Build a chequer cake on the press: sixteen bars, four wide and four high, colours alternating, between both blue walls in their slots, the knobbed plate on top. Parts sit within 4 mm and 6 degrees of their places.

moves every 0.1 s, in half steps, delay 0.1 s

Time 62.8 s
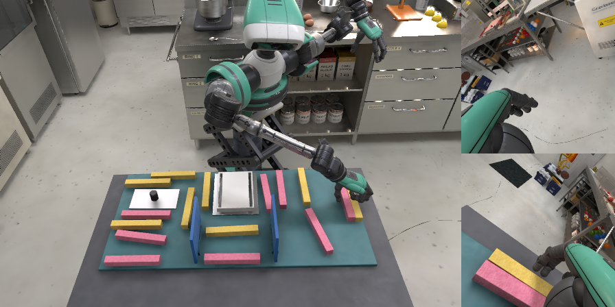C541 R591726441501600500600499497056t515511625i524582625m507582625r490540566l479539560e493658475 L632673583499600500434499575096t515512623i521394624m504394625r487393622l472396602e626678666

hold
R500498500
Rt500502500i500497500m500498500
R500502500t500508500i500492500m500492500
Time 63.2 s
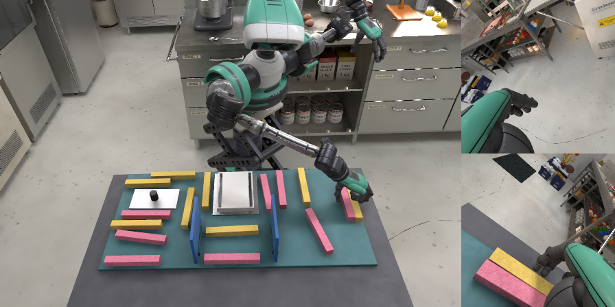C541 R591726442500600499600500497055t515512625i524582625m507582625r490540566l479539560e493658475 L632672583500600500434500575096t515512623i521394624m504394625r487393622l472396602e626678666

Rt500511500i500488500m500488500
R500502500t500511500i500488500m500488500
Rt500500499i499500500m499500500
Rt501504499i499501500m500501500r500500499l500500499
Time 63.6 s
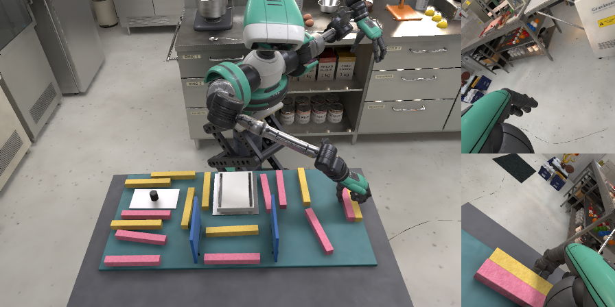C541 R591726442500600499600500497040t515518625i524572626m506573626r490540566l479539560e493658475 L632672583500600500434500575096t515512623i521394624m504394625r487393622l472396602e626678666

Rt501509498i499499499m500500499r500500497l500500497
Rt501510499i500496499m500497499l501500497
Rt501511499i500493499m500493499r500500497
Ri500493499m500493499r500500497l501501498
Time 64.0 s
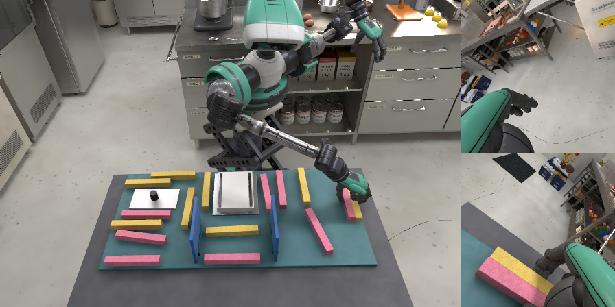C541 R591727441500600499600500497037t515521624i523573625m506574625r490540563l479539557e493658475 L632673583499600500434499575096t515512623i521394624m504394625r487393622l472396602e626678666

R500496500t500510498i500493499l501500498
R497484503t500511498i499493499m500494498r500500497l500500498
R491468508r500500497l500500498
R472464526m499494498l500500498
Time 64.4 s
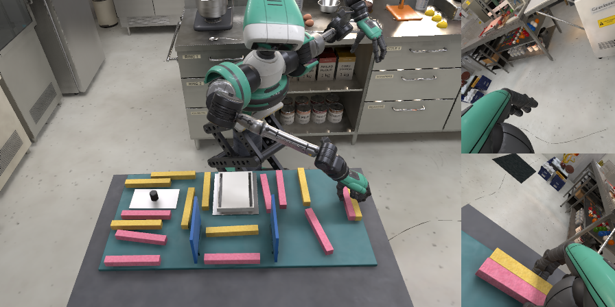C541 R591724442500600499600500497034t515522624i524571625m507571625r490540560l479539555e493657475 L632673583499600500434499575096t515512623i521394624m504394625r487393622l472396602e626678666

R452466547t501511498i500494499r500501497l500501498
R437474561500498500500l500501498
R434484564m500495499
R445498555r500501499l500501499
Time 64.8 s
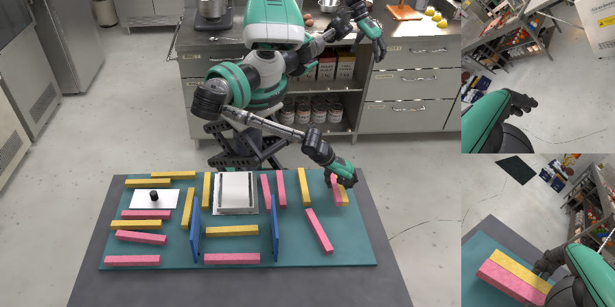C541 R580718452501600499600499498033t515522624i524570625m506570625r490541557l479540552e481652477 L632672583499600500434499575096t515512623i521394624m504394625r487393622l472396602e626678666

R461506539l500501499
R480506521r500502499
R494502506i499495499
hold
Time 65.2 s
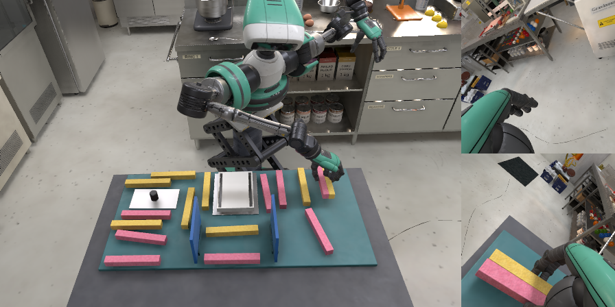C541 R573719459500600499600500498033t515522624i524570625m506570625r490542556l478541551e470651480 L632673583499600500434499575096t515512623i521394624m504394625r487393622l472396602e626678666

Rr499501500
hold
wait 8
R501518498502500501500
R499534497
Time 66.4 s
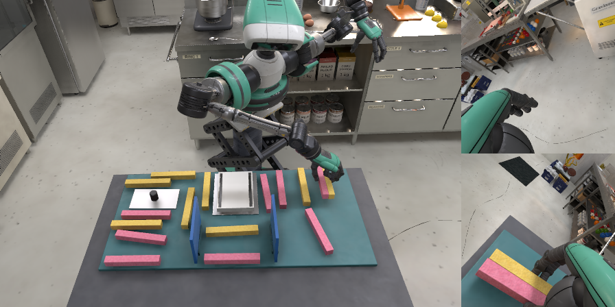C541 R573720459500600500600500498033t515522624i523570625m506570625r490543556l478542551e471651480 L632672583500600500434500575096t515512623i521394624m504394625r487393622l472396602e626678666

R499536497
R500526500t502511498
R500512500
hold
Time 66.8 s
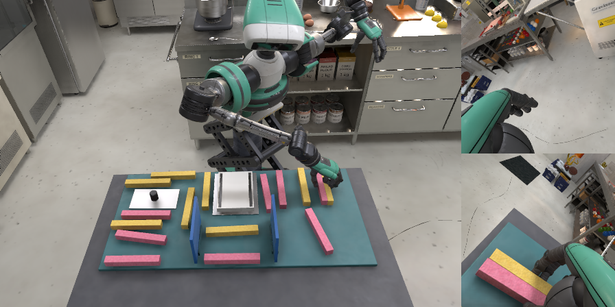C541 R573727458500600500600500498033t515522624i523570625m506570625r490543556l478542551e472653478 L632673583499600500434499575096t515512623i521394624m504394625r487393622l472396602e626678666

Rt501511498m500496499
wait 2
R502500501t500508498i500496499m500497499
Rt500503500i500499500m500499500
R502498501t500499500i500501500m500501500
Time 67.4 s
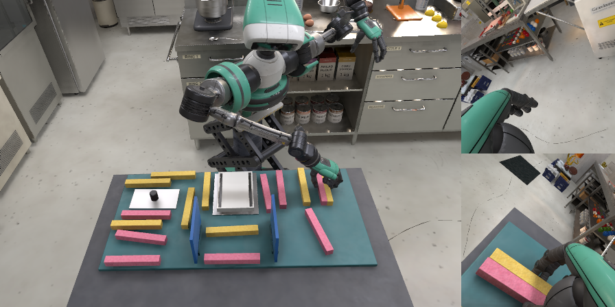C541 R573727458500600500600500498034t515522624i524570625m506571625r490543556l478542551e472653478 L632673583499600500434500575096t515512623i521394624m504394625r487393622l472396602e626678666

R500498500499500502500t500499500i500501500m500501500
R500498500t500499500i500502500m500502500
R501496498500500506500t500498500i500502500m500502500
R500492494500500517500t500495500i500506500m500506500r500499501l500499501
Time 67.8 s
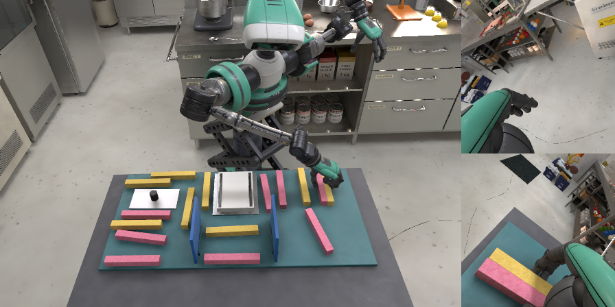C541 R573726458497600500600503498039t515519625i524573625m506573625r490543556l478542551e473652478 L632673583500600500434500575096t515512623i521394624m504394625r487393622l472396602e626678666

R499490491500500525500t500489500i500511500m500511500r500500503
R496488494500500530500t500485500i500515500m500515500r500499504l501498505
R486488497501500528500t500485500i500515500m500515500r500499503l501499504
R468492500500500517500r500497504e494502500
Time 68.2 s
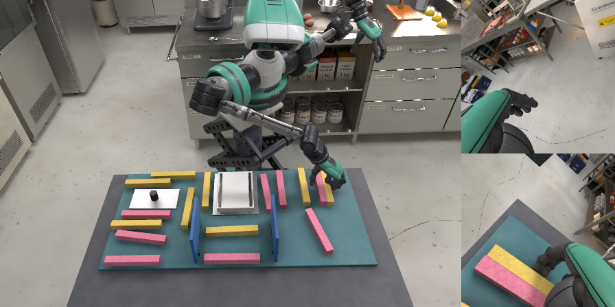C541 R571724457478597501597522498068t515505625i524588626m507588626r490542560l478539555e482648479 L632673583499600500434499575096t515512623i521394624m504394625r487393622l472396602e626678666

R453496501r500498504l500501503e460514499
R449500501l500500503e451514502
R457502502501498498500
R478504503500498487500r500500502
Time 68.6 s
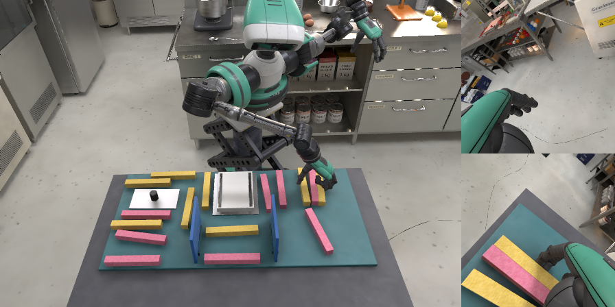C541 R562724457476597501597524498078t515500625i524594625m507593625r490540564l478540558e472651480 L631672583500600500434500575096t515512623i521394624m504394625r487393622l472396602e626678666

R494510504500500477500l501500501
R499510508498500468500r500500502
R496508511498500468500
R495506509501500479500l500499501
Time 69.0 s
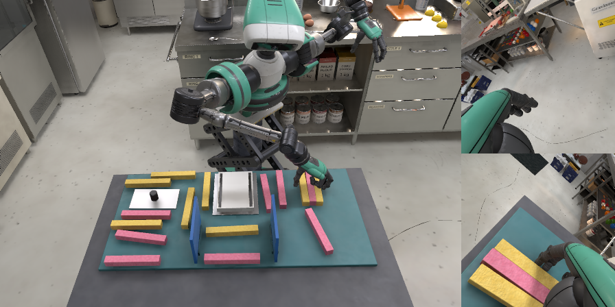C541 R561726459497600500600503498078t515500625i524593625m507593625r490540566l479540559e460658481 L632673583499600500434499575096t515512623i521394624m504394625r487393622l472396602e626678666

hold
hold
L502500501
R500496500
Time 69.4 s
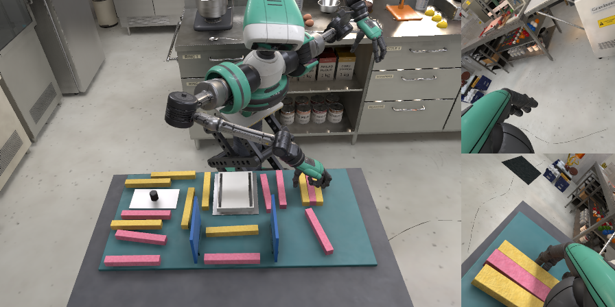C541 R561726459500600500600500498078t515500625i524593625m507593625r490540566l478539560e458660481 L632673583499600500434499575096t515512623i521394624m504394625r487393622l472396602e626678666

R500484500
R499468502
R499446502
R499428502
